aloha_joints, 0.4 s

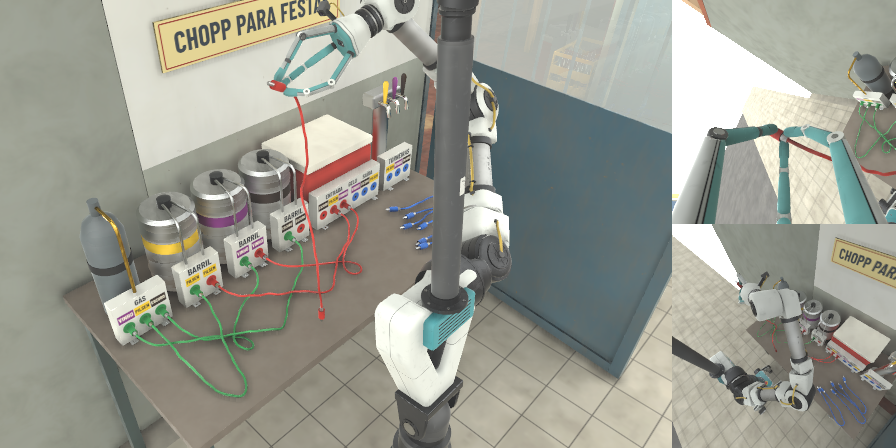R joints 140 42 -76 82 -34 69 -17, 410 41 1527, 16 91 -39, -6 -39 -92, 13, tips 0 -18 198, 6 3 199, -13 7 198. Torso joints 266. Base. Camera -387 685 1973, 56 -56 -61, -70 -71 1
[2.442, 0.726, -1.335, 1.435, -0.589, 1.201, -0.293, 0.07, 0.000, -0.018, 0.198, 0.006, 0.003, 0.199, -0.013, 0.007, 0.198, 0.266, 0.000, 0.000, 0.000]

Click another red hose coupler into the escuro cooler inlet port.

[2.384, 0.864, -1.341, 1.605, -0.593, 1.200, -0.318, 0.00, -0.001, -0.018, 0.198, -0.007, 0.002, 0.194, 0.002, 0.002, 0.192, 0.265, 0.000, 0.000, 0.000]
